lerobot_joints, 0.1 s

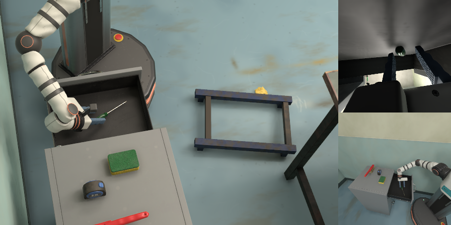R joints -20 72 82 130 -68 70, 334 -359 23, 26 73 -63, -96 24 -13, 47. Torso joints 605. Camera 1008 -1023 1834, -25 42 -87, 75 65 10
{"j1.pos": -19.8, "j2.pos": 72.0, "j3.pos": 81.6, "j4.pos": 130.2, "j5.pos": -67.8, "j6.pos": 69.6, "grip.pos": 49, "t1.pos": 604.5}

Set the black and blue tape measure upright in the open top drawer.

{"j1.pos": -20.2, "j2.pos": 73.7, "j3.pos": 82.1, "j4.pos": 131.4, "j5.pos": -67.6, "j6.pos": 69.4, "grip.pos": 49, "t1.pos": 604.7}
